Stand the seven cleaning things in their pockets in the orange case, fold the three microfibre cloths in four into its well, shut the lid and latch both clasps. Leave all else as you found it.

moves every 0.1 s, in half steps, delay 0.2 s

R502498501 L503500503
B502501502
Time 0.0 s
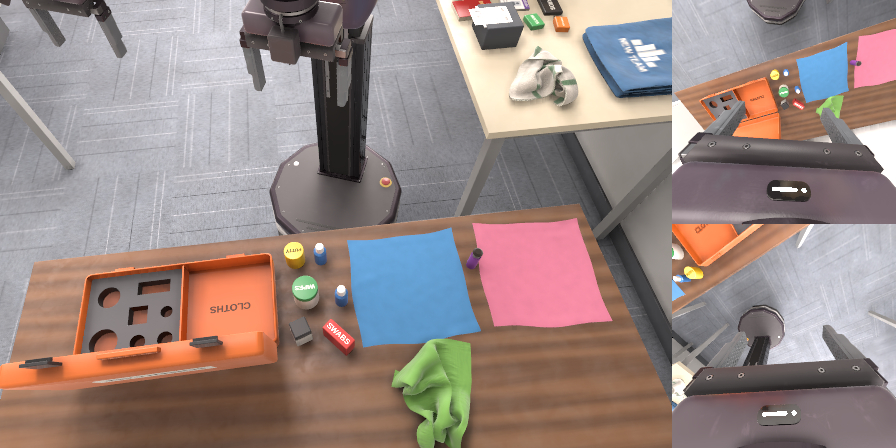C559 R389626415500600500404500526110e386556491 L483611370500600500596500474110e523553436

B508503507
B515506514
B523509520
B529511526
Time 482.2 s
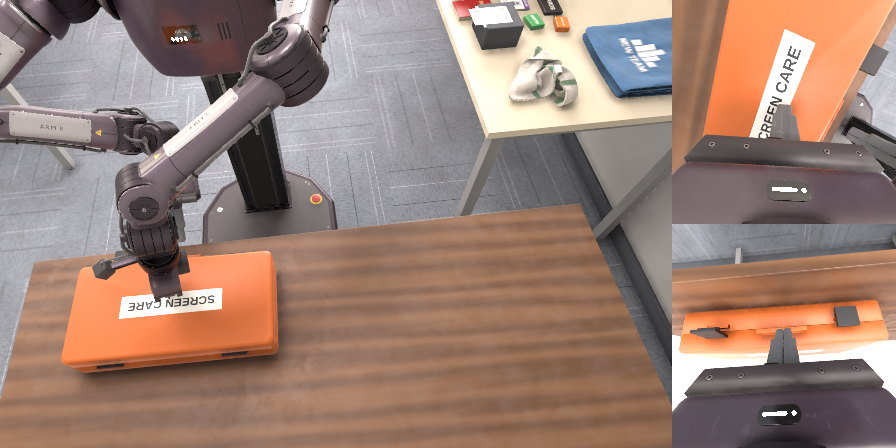C559 R405710365509571430599500513000e321639397 L410705334479597492463499593000e479610384

R423494484 L465504499
R425498483 L466504497
R427500485 L466506497
R434502485 L470508498
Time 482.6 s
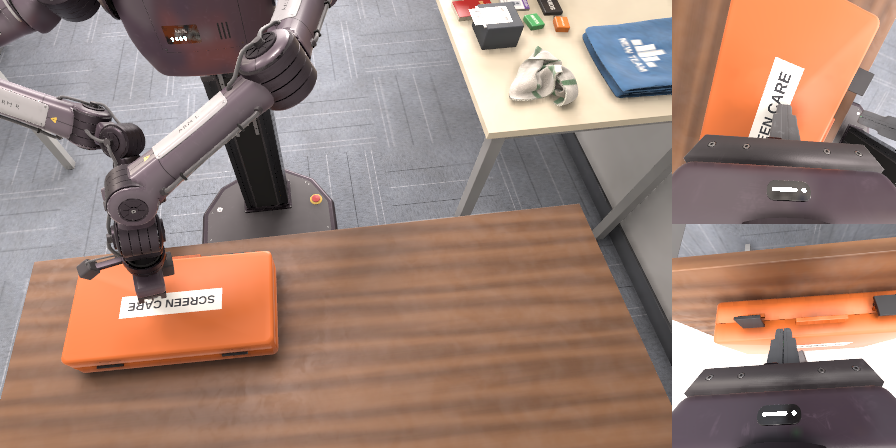C559 R388708361509570429599500513000e305630418 L401706333476597492463499593000e472612385

R458510491 L482510501
R485516498 L495512504
R498514501 L503510503
hold
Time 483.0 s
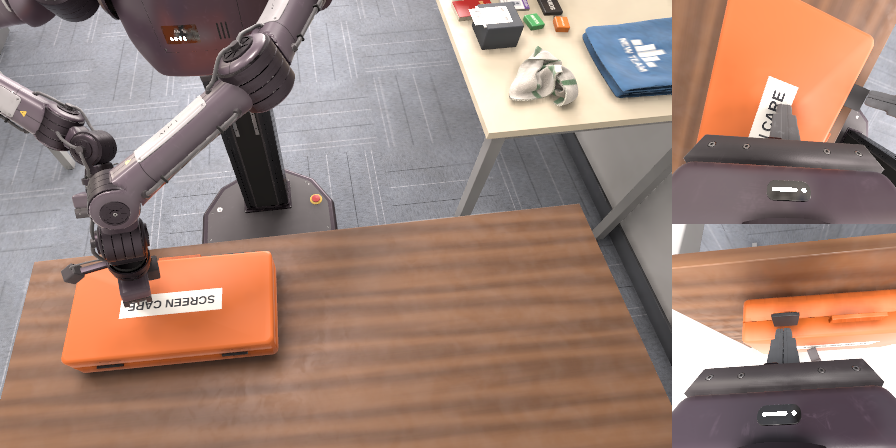C559 R378711358509571430599500513000e302625426 L396709332476597492463499593000e466615386

hold
hold
L502504501
L502510501
L500514500
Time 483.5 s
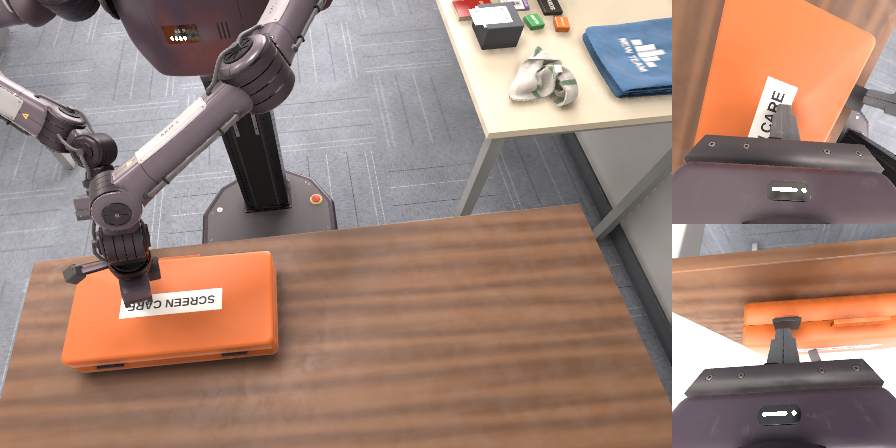C559 R378711358509570430599500513000e302625425 L396709332476597492463499593000e466615386

L500518500
L500520500
L500522500
hold
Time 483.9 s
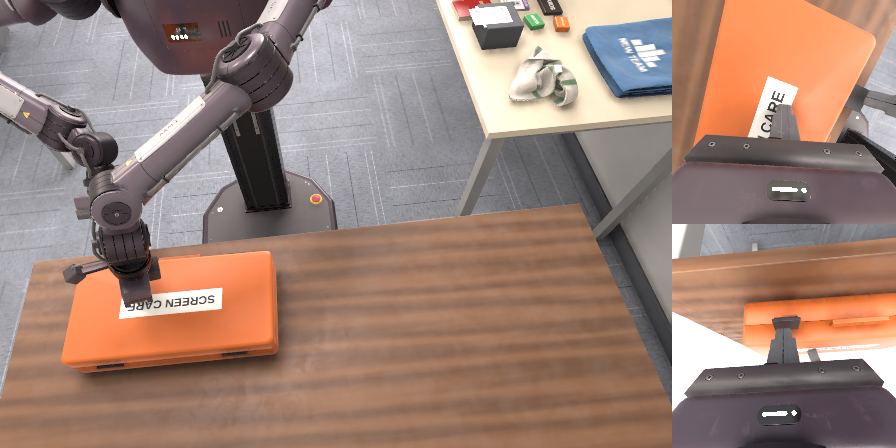C559 R378711359509570429599500513000e302625425 L396709332476597491463499593000e465616387

R502500499
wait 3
R502504499 L498524501
R502508499502500499500
R504512501
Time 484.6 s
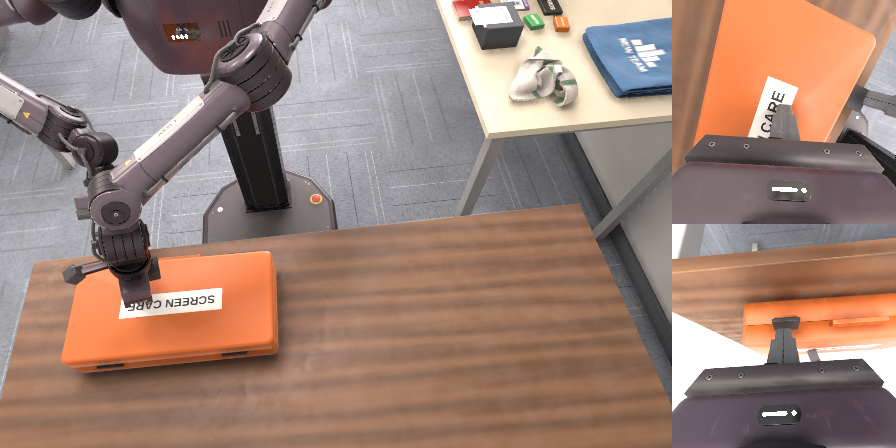C559 R378711359509570429599500513000e302626425 L396709332476597492463499593000e464616387

R504510501 L500522500
R501510504
R499512504
R499512504
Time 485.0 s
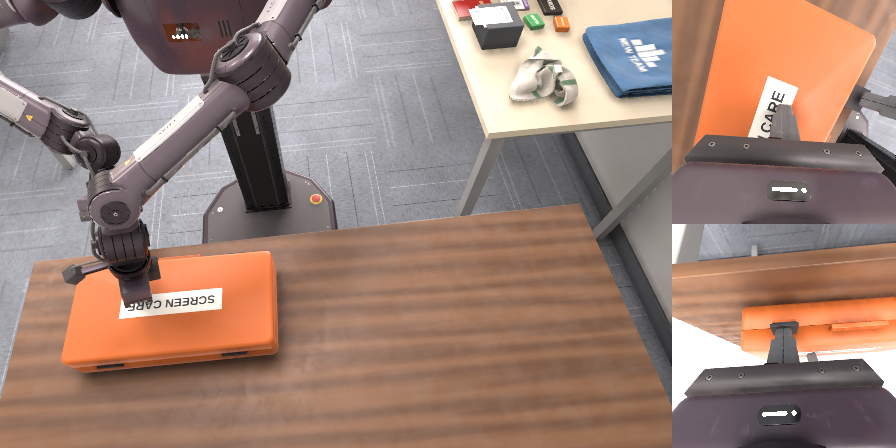C559 R379713359509571430599500513000e303627424 L396709332476597492463499593000e464616387

R499512502
R500512500
R502512499
R502510499
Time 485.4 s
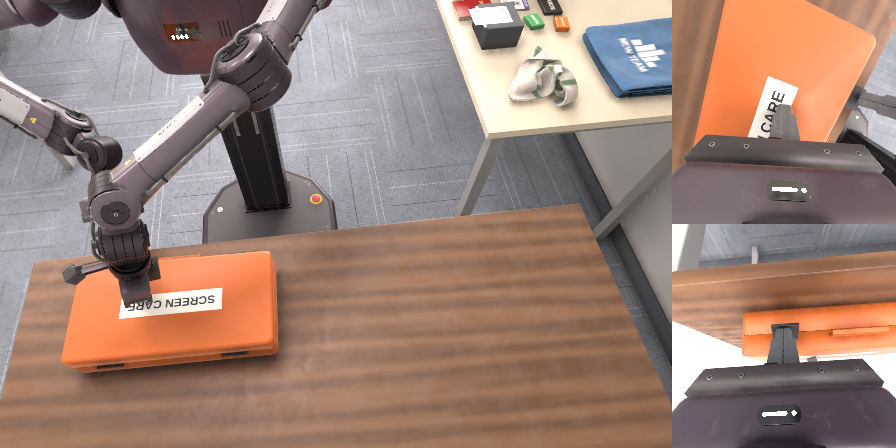C559 R378716360509571430599500513000e303628423 L396709332476597492463499593000e464616387

R499512498
R499512498
R501512498
R501512496
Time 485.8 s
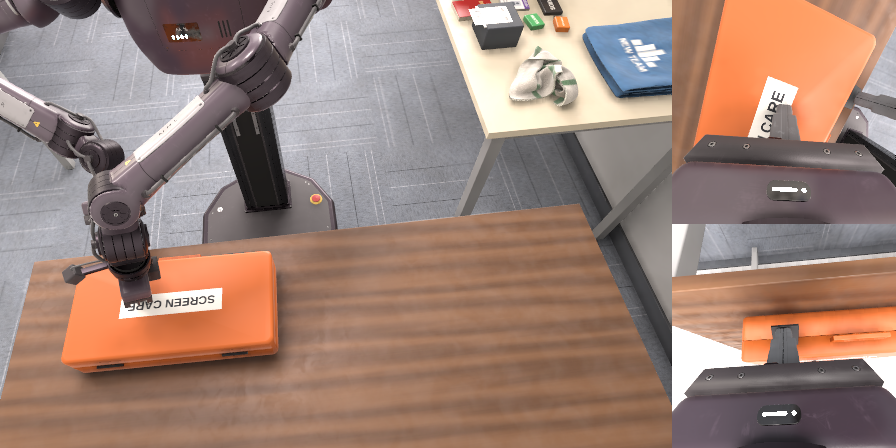C559 R378719359509571430599500513000e304630422 L396709332476597492463499593000e464616387

R501510496
R501510496
R501512496
R500510494
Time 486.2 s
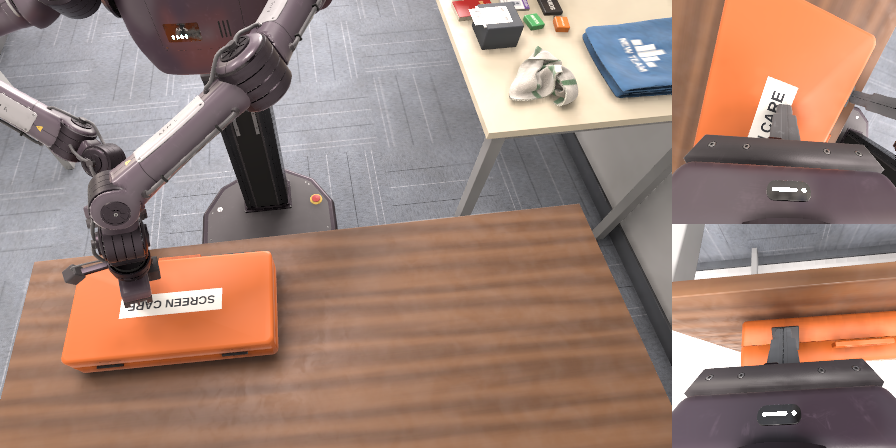C559 R379721359509571430599500513000e305631420 L396709332476597492463499593000e464616387

R502510493
R502508491
R502506491
R502504493
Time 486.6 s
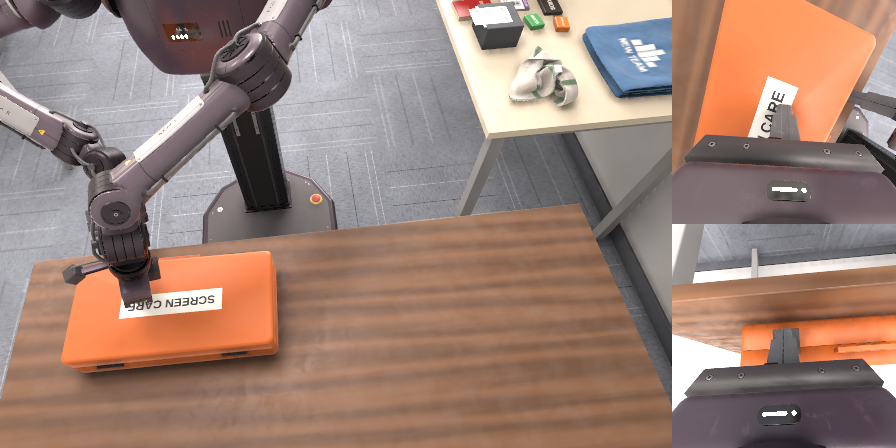C559 R379723358509571430599500513000e305632419 L396709332476597492463499593000e464616387

R502504491
R501502489
R503500487
R502498485 L498524501
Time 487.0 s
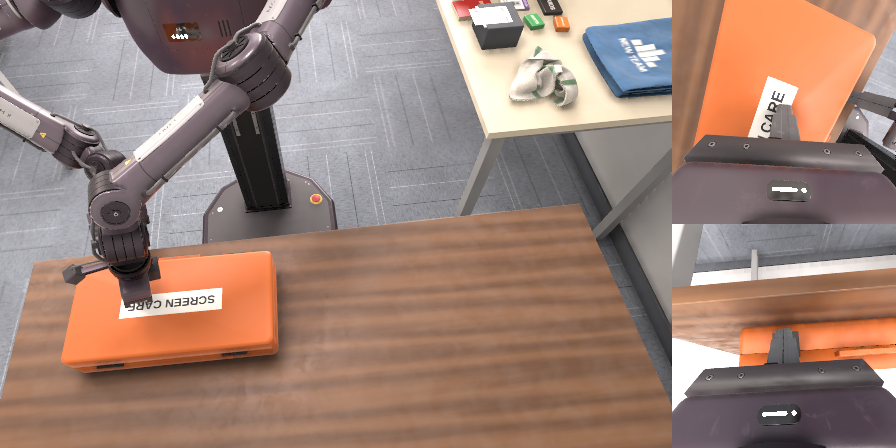C559 R379724358509571430599500513000e306633419 L396709332476597491463499593000e464616387

R502498483
R501498481
R503498481
R502498479
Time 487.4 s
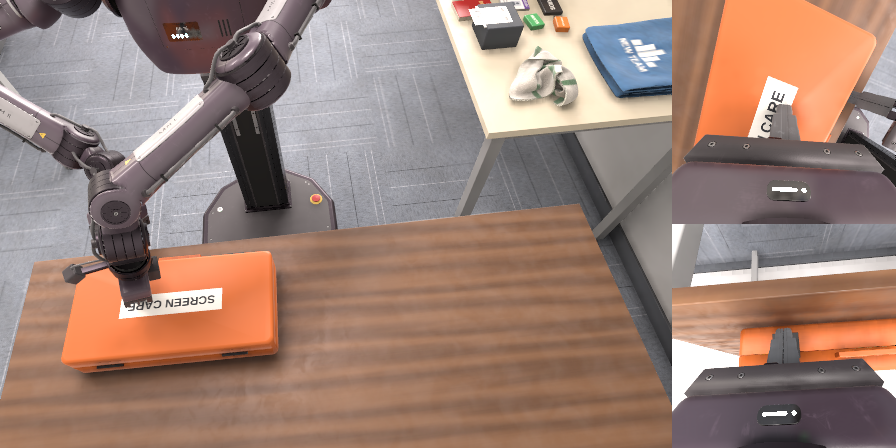C559 R379724358509572431599500513000e306633419 L396709332476597491463499593000e464616387

R502498477
R503496474
R503496472
R502496470
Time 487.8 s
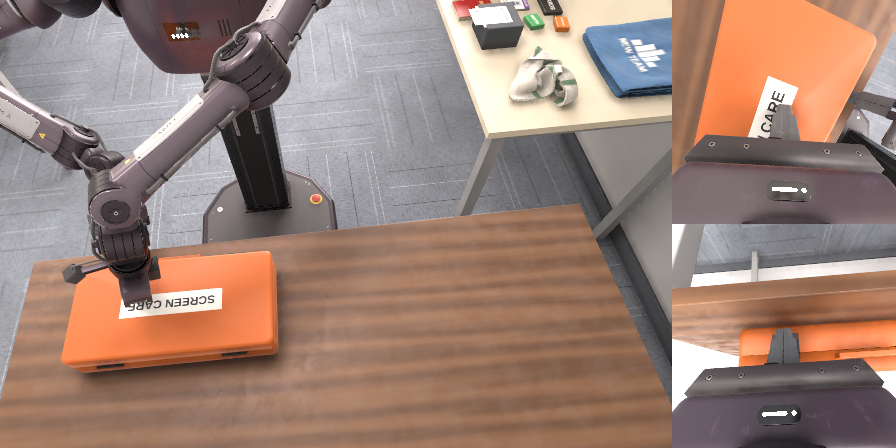C559 R379725357509572431599500513000e306633418 L396709332476597491463500593000e464616387

L498526501
L498526501
hold
hold
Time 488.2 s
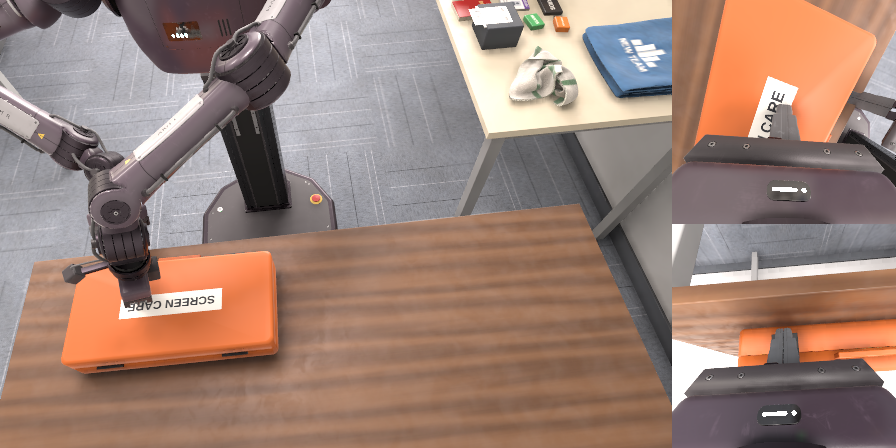C559 R379724357509572431599500513000e306632418 L396709332476597490463500593000e464616387

hold
R503498472
hold
R502496470
R502496468
R501496466
R504496468
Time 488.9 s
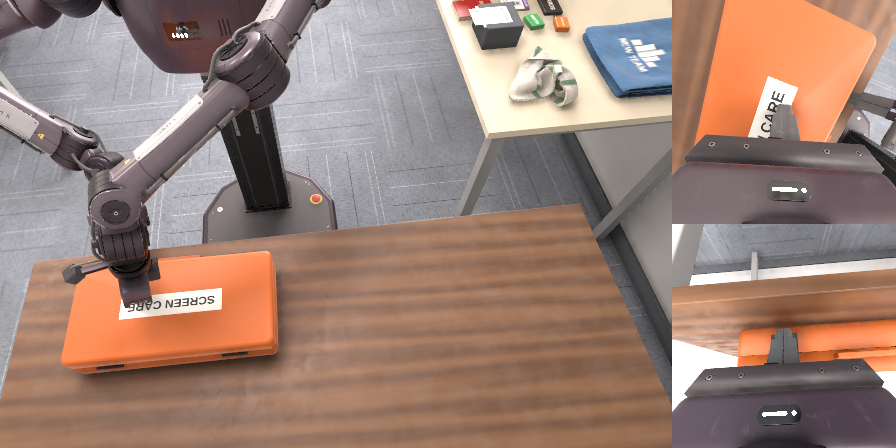C559 R379725357509572432599500513000e306633418 L396709332476597490463500593000e464616387

R504496470
R502496468 L499528504
hold
R502494468
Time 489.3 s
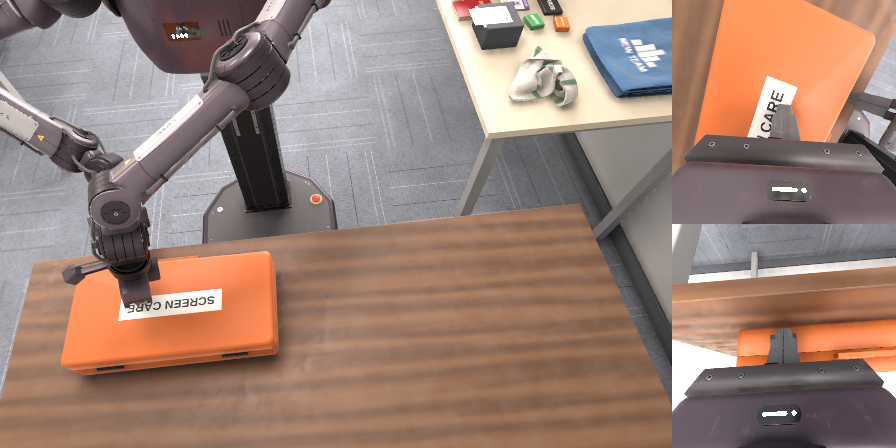C559 R379725356509573432599500513000e306633418 L396709332476597490463500593000e464616387

L497528505
hold
hold
R497490503496502499500 L499526504
R491484536498502501517 L500518506502500501510
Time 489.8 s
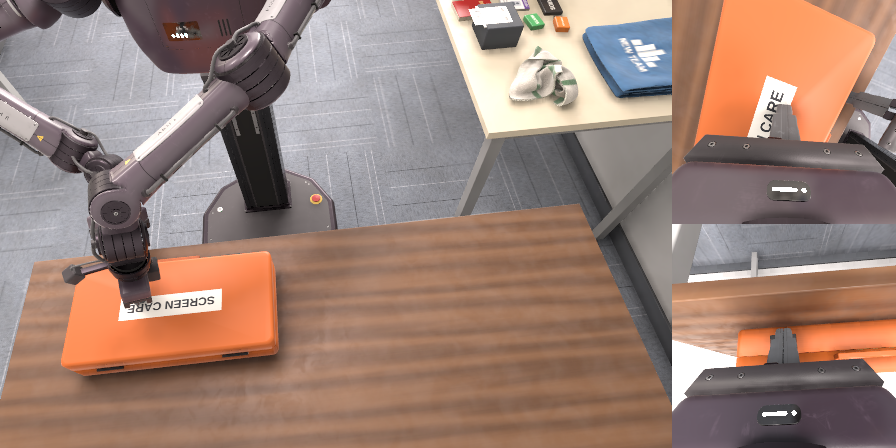C559 R379725356509573432599500514000e306633418 L396709331476597490463500593000e464616387

R491480557509500502500 L509494510502500499509
R487464549515500502536 L521464517500502500524
R487456537517500502500 L537442527
R488458530519500501535 L553440535501500502538
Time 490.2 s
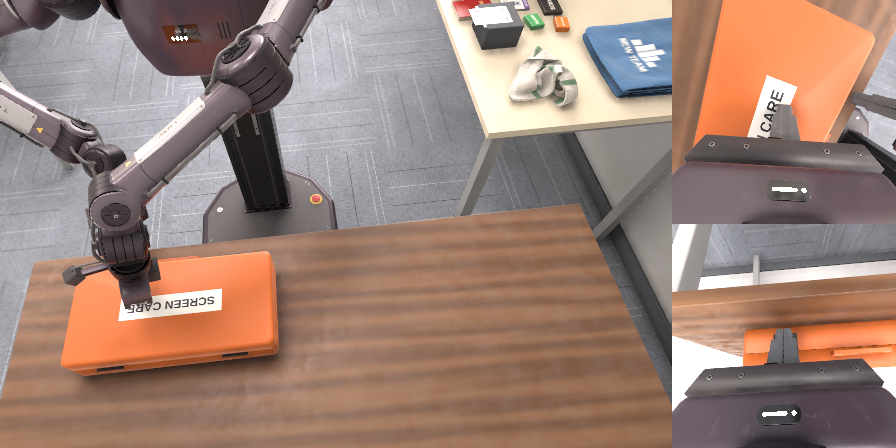C559 R377721362508575435599500513012e302627425 L397708332477597492463499593004e469613386

R484462523519500503500 L564454538
R480466516518500503525 L571464539500500500540
R478468510518500503500 L571468540500500500540
R478466512519500503523 L571470540502500499540
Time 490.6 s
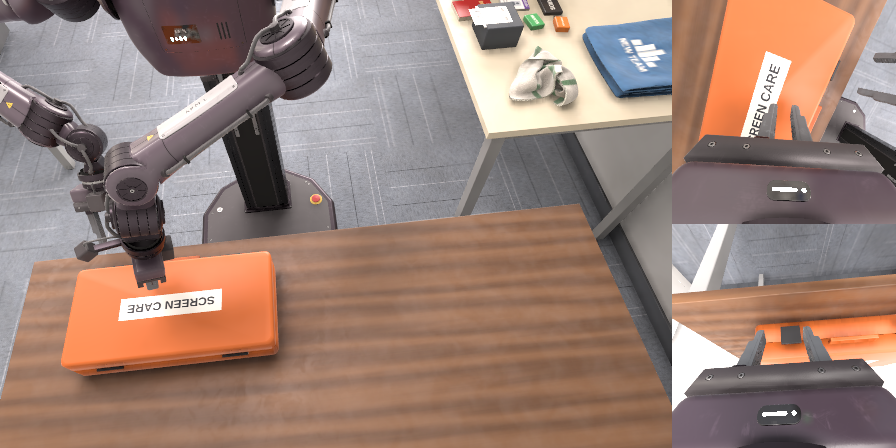C559 R373712368507584446599500513061e300619431 L409696339475597491463499593033e488604385

R477466513519500503500 L571468540502500499534
R479466514518500503523 L572468542500500500540
R481466514517502502500 L572470542
R480468512515502502500 L574470542
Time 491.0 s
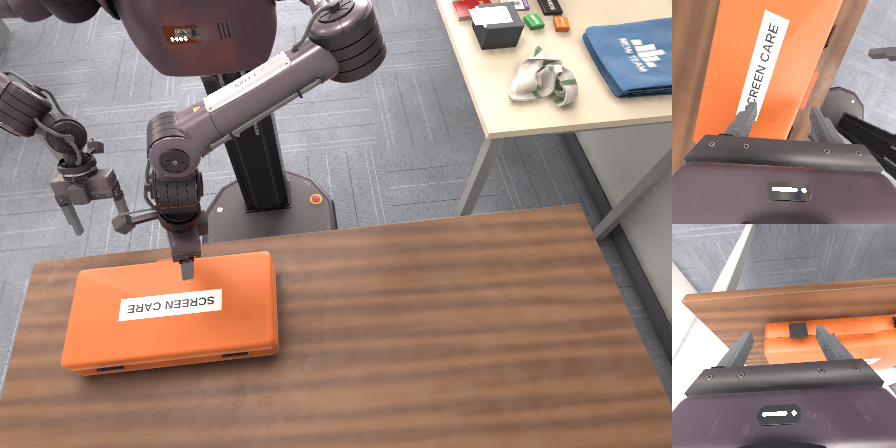C559 R368705371506590458599500513098e300617432 L424689348476597491463499593091e507598389

R480472510513500503500 L576478541
R482476509509500502500 L576484541
R481478507507500502500 L576486541e562486543
R483478507507500502500 L578486541
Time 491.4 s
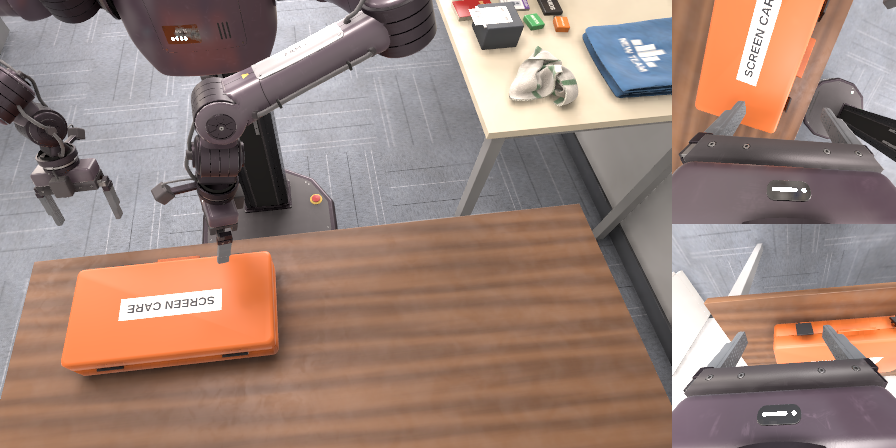C559 R364698373504595468599500513110e299616434 L441683357475596491463499593109e524596398

R483478507506500500500 L578488541
R483478507506500500500 L576490541
R485482506504500501500 L564490536
R489486505504500501500 L549492528
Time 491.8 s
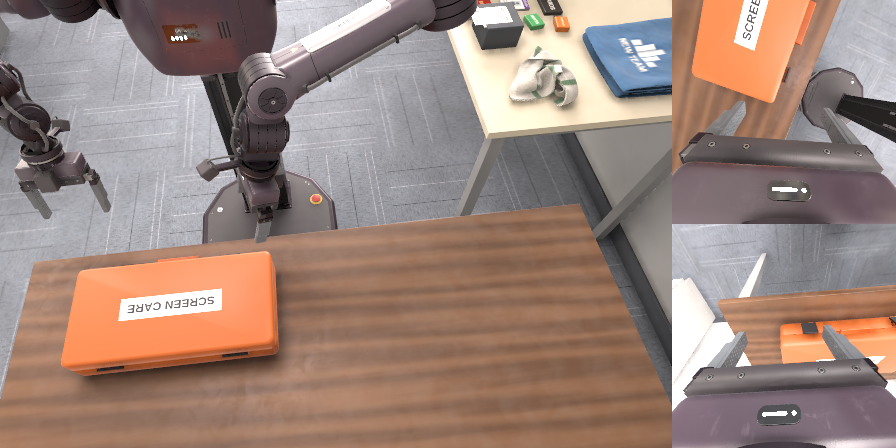C559 R359693374504596472599500512110e299614437 L458680366475597491463499593109e539594410

R495492504 L527494515
R499498502 L507498504
hold
hold
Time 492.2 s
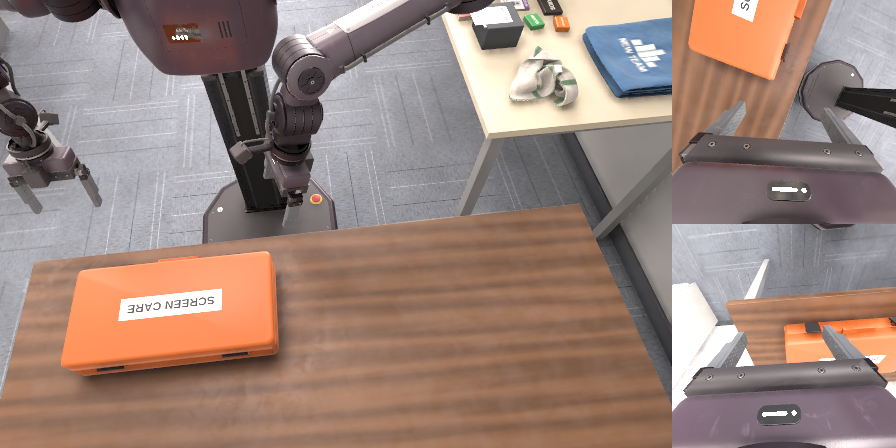C559 R357690375504597475599500512110e299614438 L467679371475596491463499593109e544595416

hold
hold
hold
R503500503
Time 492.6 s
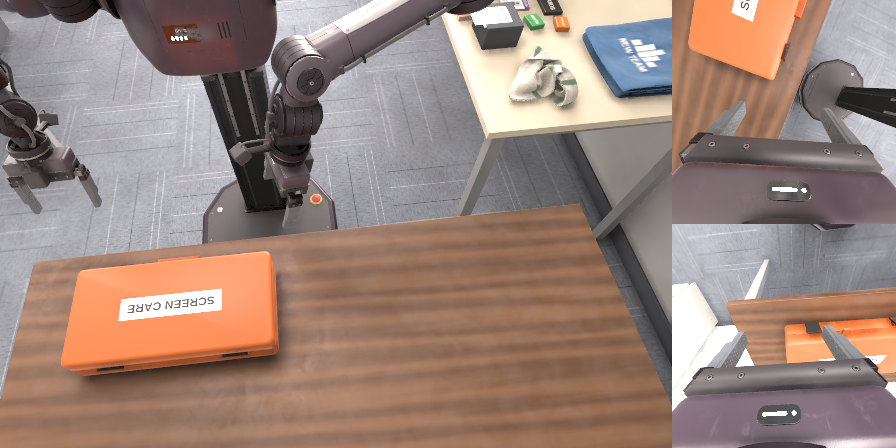C559 R357691375504597475599500512110e299614438 L466679370476597491463499593109e544595416

hold
hold
R501498502
hold
hold
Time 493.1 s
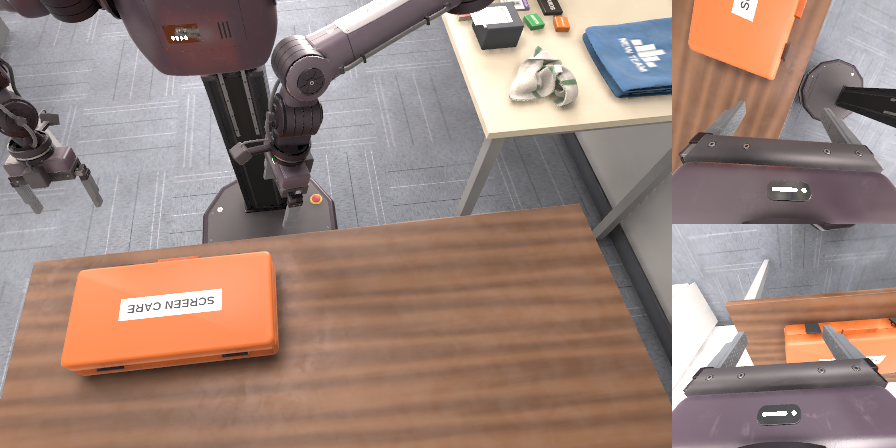C559 R357691375504597475599500512110e299614438 L466679370476597491463499593109e544595416

hold
hold
hold
hold
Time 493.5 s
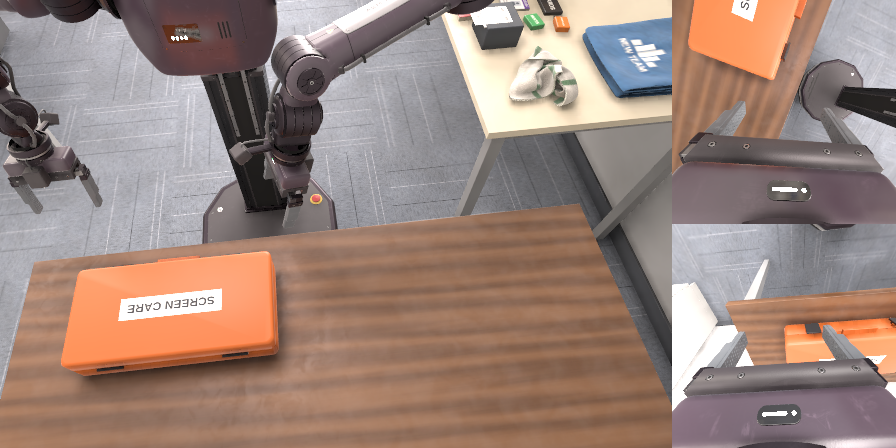C559 R357691375504597475599500512110e299614438 L466679370476597491463499593109e544595416

hold
hold
hold
hold
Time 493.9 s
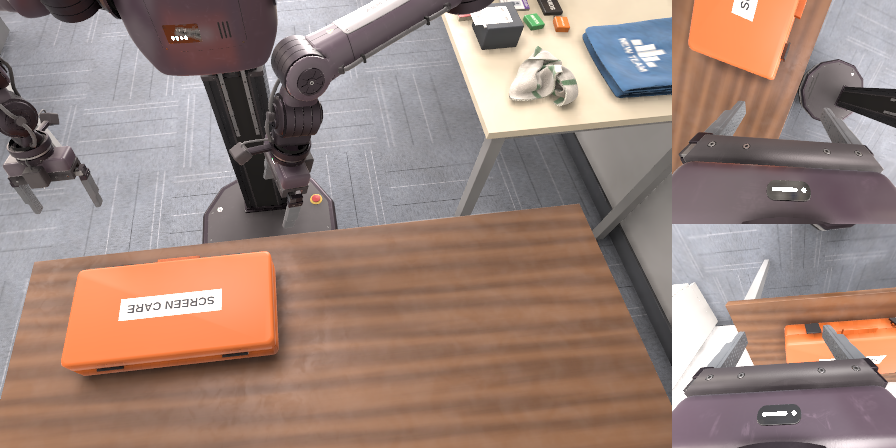C559 R357691375504597475599500512110e299614438 L466679370476597491463499593109e544595416

done
